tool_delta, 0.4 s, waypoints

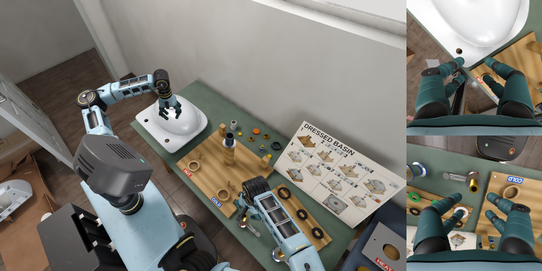R 120 839 235, 0 100 1, -80 0 60, 41, tips 19 -28 131, 19 29 131, -19 29 131, -19 -29 131. L -216 765 690, 0 100 0, 99 0 10, 33, tips 19 25 131, 19 -25 131, -19 -25 131, -19 25 131. Base. Camera 1013, -6 81 58, 100 7 0

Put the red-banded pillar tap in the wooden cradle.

R520499514500500499508t500495500i500504501m500504501r500496501 L500499500500500501501t500500500i500499500m500500500r500500500 B499500500
